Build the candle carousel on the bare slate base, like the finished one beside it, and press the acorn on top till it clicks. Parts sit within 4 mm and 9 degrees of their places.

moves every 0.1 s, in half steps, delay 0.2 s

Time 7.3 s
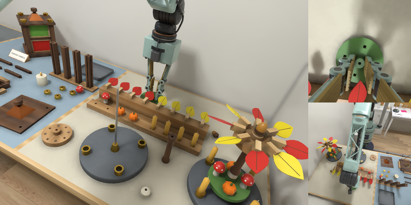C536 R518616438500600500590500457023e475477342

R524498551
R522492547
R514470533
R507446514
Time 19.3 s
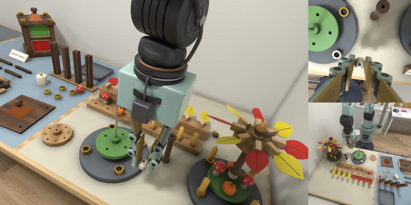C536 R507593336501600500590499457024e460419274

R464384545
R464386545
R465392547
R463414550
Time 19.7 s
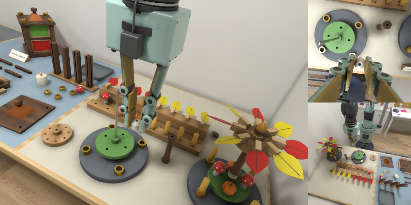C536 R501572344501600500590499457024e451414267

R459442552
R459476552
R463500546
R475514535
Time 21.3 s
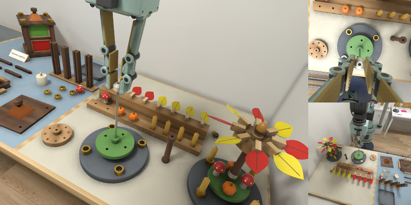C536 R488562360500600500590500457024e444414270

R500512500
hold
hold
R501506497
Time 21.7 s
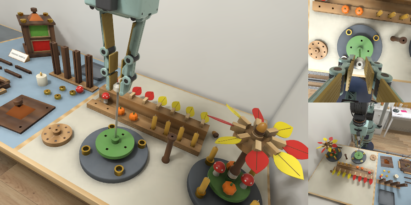C536 R488563360500600500590500457024e445414271

R500500496
R501500497
R503500501
R502500504
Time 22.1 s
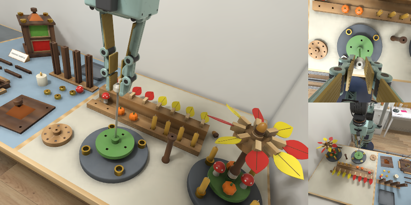C536 R488563360500600500590500457024e445414270

hold
R499500503
R496500502
hold
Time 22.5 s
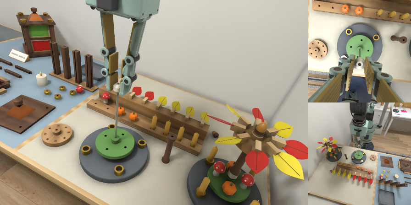C536 R488563360500600499590500457024e445415271

R497500499
R501500497
hold
R502502499
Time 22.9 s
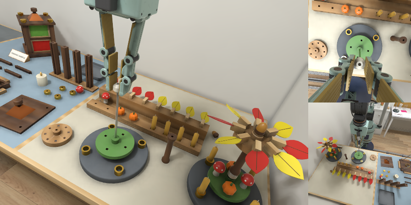C536 R488563360500600500590500457024e444414271

R501506502
hold
hold
hold
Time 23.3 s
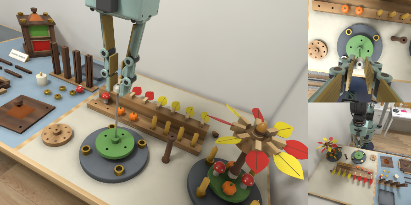C536 R488564360500600500590500457024e445415271

hold
R500512500
R500528500
R500554500
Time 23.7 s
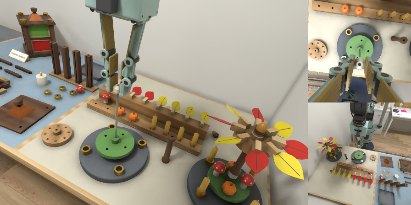C536 R488564360500600500590500457024e445415272

R500574500
R501590502
R500592500
R500590500
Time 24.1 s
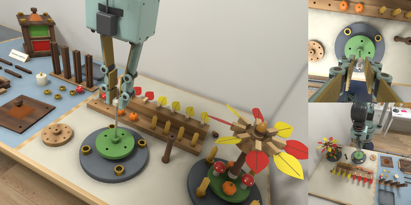C536 R488576360500600499590500457024e447417276

R500586500
R500576500
R499562498
R499544498
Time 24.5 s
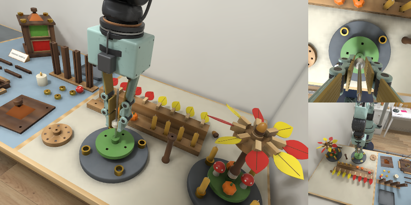C536 R488596360500600499590500457024e454424289

R500526500
R500510500
hold
hold
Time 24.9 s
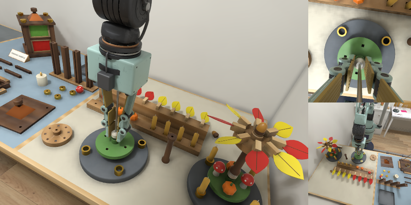C536 R488603360500600500590500457023e456427293

R500500500
R500500500500500500513
hold
hold
hold
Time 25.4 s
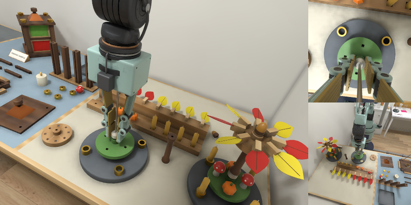C536 R488603360500600500590500457028e456427293

R500498500
R500488500
R501476502
R506466512
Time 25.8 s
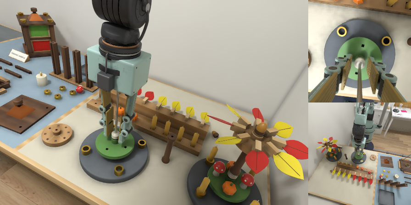C536 R488603360500600500590500457037e455427293

R513464529
R518468549
R518474563500500500512
R500490579
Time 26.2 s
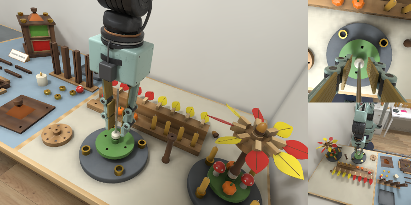C536 R490596363500600500590500457037e454425291

R477506592
R457520605
R449526611
R443528614
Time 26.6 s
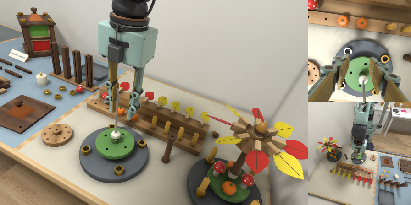C536 R490593378500600499590500457049e454429299

R442530612
R447526603
R455522592
R465518576
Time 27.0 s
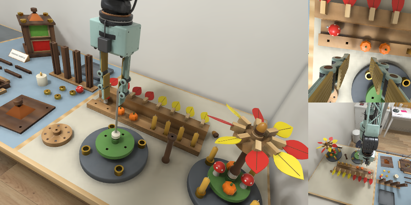C536 R477599403500600498590499457049e449442319

R472516559
R480510539
R488506524
R494504510
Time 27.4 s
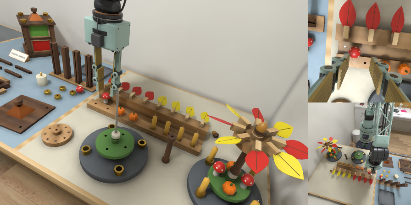C536 R470603418500600498590499457049e446449327

hold
hold
hold
R501510502500498500500
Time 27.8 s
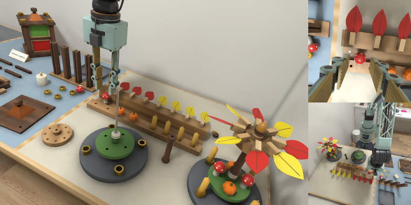C536 R469603420500600500590500457049e446449328

R503522501
R503540501
R502546499
R501538502
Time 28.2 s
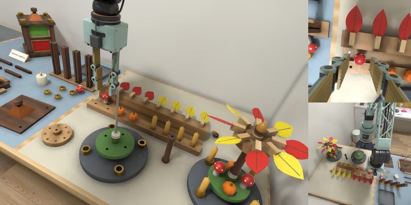C536 R470606420500600500591500458049e447451329

R500522500500500500472
R498508501
hold
R500500500
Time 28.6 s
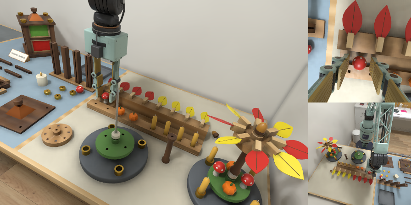C536 R470613420500600499591500458049e447454332

hold
hold
R500498500
R500488500
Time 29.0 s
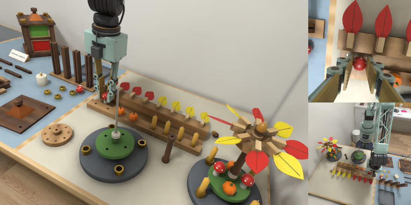C536 R470613420500600500591500458030e447454332

R500474500500502500500
R505460493500506500500
R515454486500512500500
R533456468500526500500
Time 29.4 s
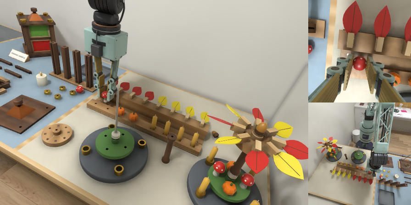C536 R470610420500600500590500457030e447451330

R548462453500540500500
R567460437498554501500
R577454425498562501500
R584450417498568501500
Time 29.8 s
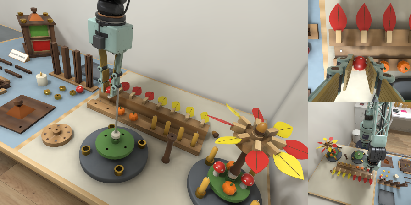C536 R477601412500600501579500439030e451444320

R585450416497570499500
R584450417496568500500
R579454422496566500500
R563464421496562497500
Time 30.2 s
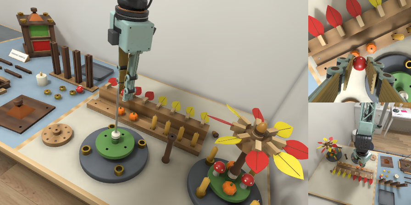C536 R494591396499600502541502409030e458435306

R542474420496558497500
R513492410496556497500
R490506404495554498500
R472518409496546500500
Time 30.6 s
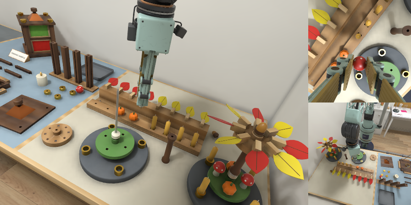C536 R505585382499600502503502400030e461430296

R465520421496538500500
R466520437496528500500
R471516452498522501500
R481512467498514501500
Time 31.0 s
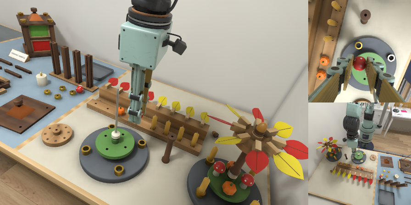C536 R500588362500600501467501406030e457423285

R489508479496508502500
R495502491496504502500
hold
hold
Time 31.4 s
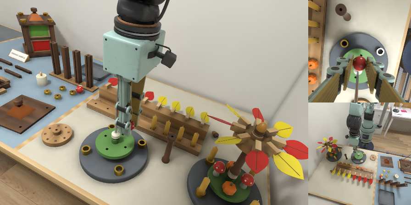C536 R497590355500600500458500409030e455422283

R498512501
R497526499
R498542501
R498546501
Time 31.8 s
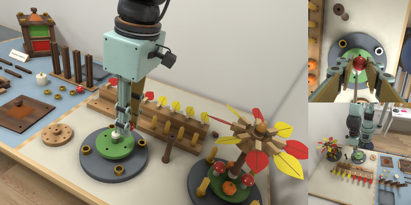C536 R496591355500600500458500409030e456423285

R498540501
R500528500
R500518500
R500514500
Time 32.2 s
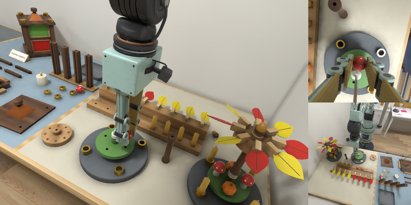C536 R496599355500600499458499409030e459425289

R499508498
hold
R500500500
hold
